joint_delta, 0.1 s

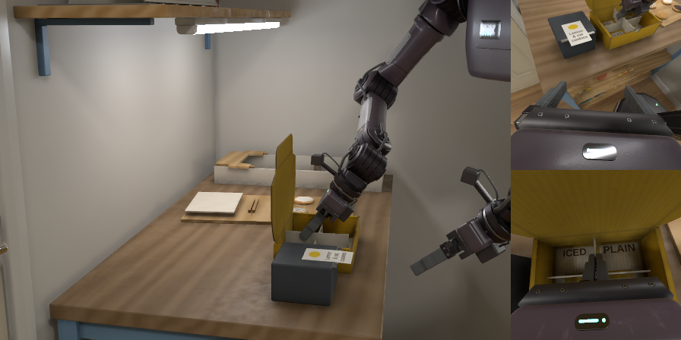R joints 28 28 -71 87 6 -79 -83, 513 -146 44, 50 -36 -79, -59 -81 0, 2. L joints 12 65 -46 98 -32 12 -147, 445 206 98, 32 -69 -65, -91 -41 -2, 110. Torso joints 906. Base. Camera 1147 1045 509, -38 -89 -23, -92 40 0

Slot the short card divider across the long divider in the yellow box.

R500497495490502508503498 L501500500500499500500500 B500500500
